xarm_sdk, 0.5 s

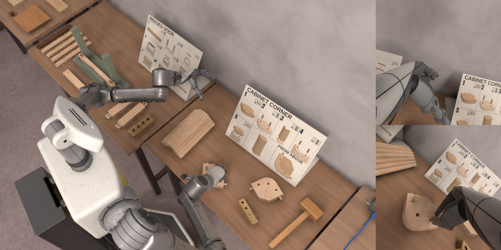R 473 -70 65, 11 0 -99, 95 29 10, 0, tips 17 41 135, 17 63 136, 7 48 74, -11 45 65. L 658 245 272, 39 -66 -64, -86 -51 1, 104, tips 9 10 133, 25 -112 135, 6 -113 135, -11 -113 131. Camera 145 -606 1572, 21 48 -85, 83 -55 -10
right.set_servo_cartesian([473.2, -70.0, 65.1, 174.2, 1.7, 106.6])
right.set_gripper_position(0)
right.move_thumb(16.9, 40.8, 135.0)
right.move_index(17.3, 62.7, 135.9)
right.move_middle(7.1, 47.7, 73.7)
right.move_ring(-10.8, 44.7, 65.5)
left.set_servo_cartesian([658.2, 244.9, 271.9, 179.5, -49.9, -59.1])
left.set_gripper_position(850)
left.move_thumb(8.8, 9.9, 133.1)
left.move_index(24.9, -112.4, 134.9)
left.move_middle(6.5, -112.6, 135.3)
left.move_ring(-11.3, -113.2, 131.3)

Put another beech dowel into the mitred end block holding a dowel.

right.set_servo_cartesian([473.3, -69.5, 61.8, 174.3, 1.6, 106.5])
right.move_thumb(17.8, 46.2, 133.6)
right.move_index(17.8, 57.4, 133.9)
right.move_middle(7.1, 47.5, 74.2)
right.move_ring(-10.8, 44.2, 65.9)
left.set_servo_cartesian([658.4, 244.9, 271.6, 179.5, -49.9, -59.0])
